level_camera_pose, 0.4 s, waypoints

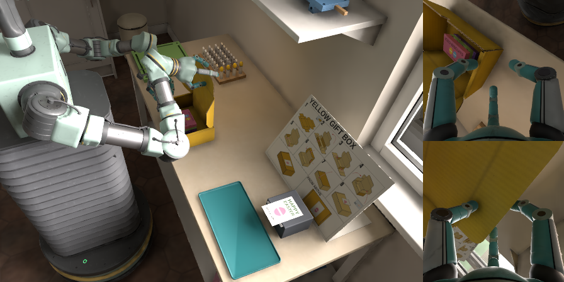R 0 759 1022, 74 51 45, 43 -86 26, 64, tips 0 -40 147, 34 20 147, -35 20 147. L -194 967 1141, 28 83 -48, -93 36 7, 64, tips 0 40 147, 35 -20 146, -35 -20 146. Base. Camera 1036, 1 74 67, 100 -2 0
R500690505574551545543414526064t500500500i500500500m500500500 L451742535528583452407536507064t500500500i500500500m500500500 B500500500

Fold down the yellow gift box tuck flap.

R496695504585509552508400505063 L451744535528583452407535507064t500501500
